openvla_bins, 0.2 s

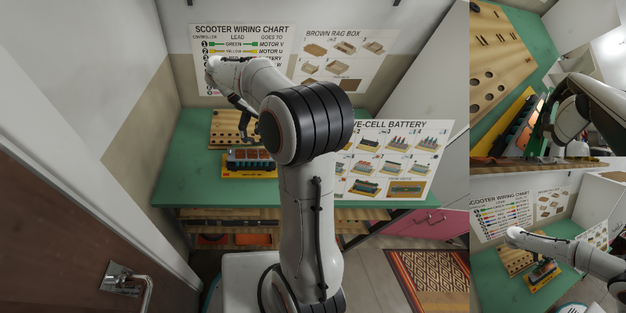R 87 -50 724, 2 89 45, 100 -5 7, 7, tips 24 47 155, 25 86 157, 9 64 89, -14 60 80, -31 59 72. Base. Camera 635, 0 -66 -75

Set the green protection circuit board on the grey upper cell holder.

120 137 122 126 139 135 0 128 128 128 128 128 128 128 128 128 128 128 128 128 128 128 128 128 128
